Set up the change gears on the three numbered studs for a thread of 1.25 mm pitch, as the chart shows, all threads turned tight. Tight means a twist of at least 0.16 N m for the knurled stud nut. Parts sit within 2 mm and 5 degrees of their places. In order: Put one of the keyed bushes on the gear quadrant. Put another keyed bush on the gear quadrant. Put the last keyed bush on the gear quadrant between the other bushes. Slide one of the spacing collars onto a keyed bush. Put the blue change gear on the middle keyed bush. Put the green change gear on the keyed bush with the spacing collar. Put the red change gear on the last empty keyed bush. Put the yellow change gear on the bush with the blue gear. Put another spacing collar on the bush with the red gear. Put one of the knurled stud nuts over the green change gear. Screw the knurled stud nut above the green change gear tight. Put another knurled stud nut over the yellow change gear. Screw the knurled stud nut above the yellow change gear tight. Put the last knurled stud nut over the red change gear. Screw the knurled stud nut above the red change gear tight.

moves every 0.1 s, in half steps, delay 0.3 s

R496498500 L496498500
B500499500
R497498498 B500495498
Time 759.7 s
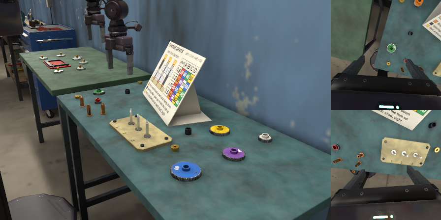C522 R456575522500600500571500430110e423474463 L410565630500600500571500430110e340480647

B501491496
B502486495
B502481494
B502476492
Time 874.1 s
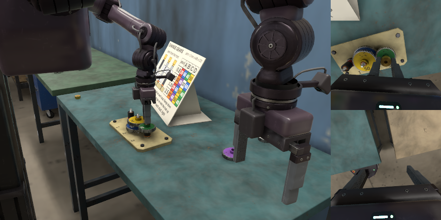C522 R539575353500600500539500408110e486473311 L482611488500600500515500401027e442520546

L497498501500614500500e511486497
L497498501500614500500
L497498501500612500500e514482497
L497498501500612500500
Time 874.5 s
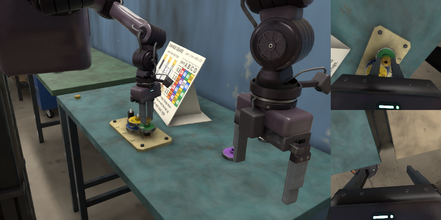C522 R539575353500600500539500408110e486473311 L482611488500600500435500424027e444516546

L497498501500612500500
L496498500500612500500e515480495
L496498500500614500500
L496500500500614500500
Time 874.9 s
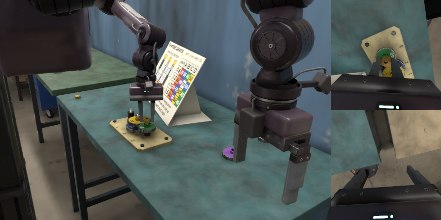C522 R539575353500600500539500408110e486473312 L482611488500600500400500502027e446513546

L496500500502614501500
L496500500502614501500e519476495
L496500500500612500500
L496498500500612500500
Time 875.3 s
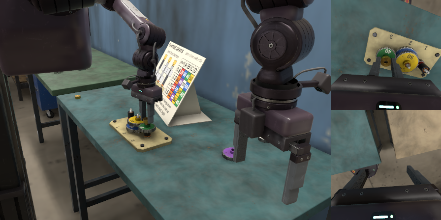C522 R539575353500600500539500408110e486473311 L483611488500600500437500578027e448509545

L497498501500612500500
L497498501500614500500e516474493
L497498501500614500500
Re504506500 L497498501500612500500e510486495
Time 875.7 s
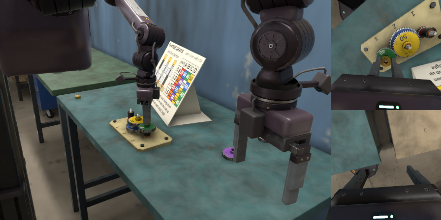C522 R539575353500600500539500408110e486473311 L483611488500600500519500598027e451504544

Re503508499 L497498501500612500500e503500499
L497498501500614500500
L497498501500606500500e499504502
L497498501500564500500
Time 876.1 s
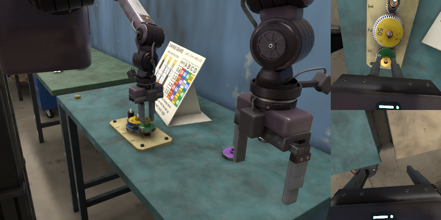C522 R539576353499600500539500408110e486473311 L482611488500600500587500549027e454500543

L497498501500520500500
hold
hold
L497498501500500500510
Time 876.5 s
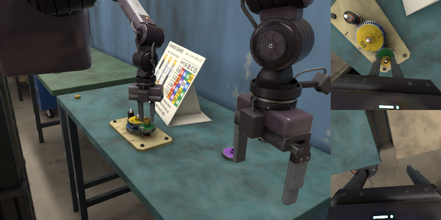C522 R539575353500600500539500408110e486473311 L482611488500600500598500480027e453501543

L497498501500500500509
hold
hold
hold
hold
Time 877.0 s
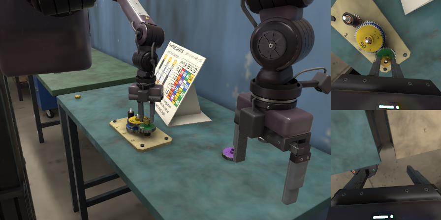C522 R539575353500600500539500408110e486473311 L482611488500600500598500479033e454500543

L496500502500474500500
L496500502500428500500
L497500501501398498500
L497500501501388498500
L497500501500386500500
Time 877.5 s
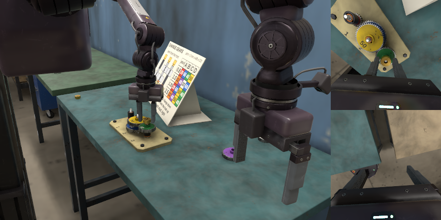C522 R539575353500600500539500408110e486473311 L482611488500600500599500487036e453501543

L499500502500388500500
L499498502500388500500e491516504
L497498501498386499500
L497500501501386498500
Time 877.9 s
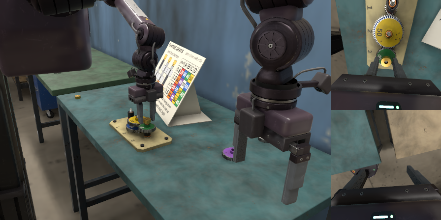C522 R539575353500600500539500408110e486473311 L482611488500600500577500564036e450506544

L497500501501388498500e496516500
L497500501500388500500
L497500501500388500500
L497500501500388500500
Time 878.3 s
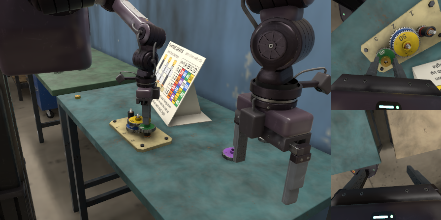C522 R539575353500600500539500408110e486473311 L482611488500600500500500600036e448511545

L497498501500386500500e493514500
L497498501500386500500
L497500501500388500500
L497500501500388500500e493512500
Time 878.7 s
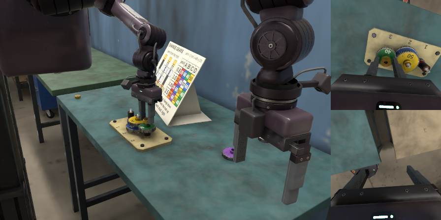C522 R539575353500600500539500408110e486473311 L482611488499600500424500565036e446515546

L497498501501388498500
L497500501501388498500e504494500
L497500501500388500500
L499498502500386500500
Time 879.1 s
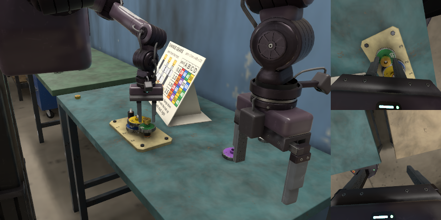C522 R539575353500600500539500408110e486473311 L482611488499600500401499483036e444518546

L497500501498386499500e500498500
L497500501498388499500e504490500
L497498501500388500500
L497498501500414500465
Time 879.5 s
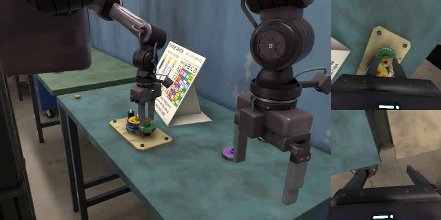C522 R539575353500600500539500408110e486473311 L482611488500600500450500413036e443519546

L497500501500460500500
L497500501500490500500
hold
hold
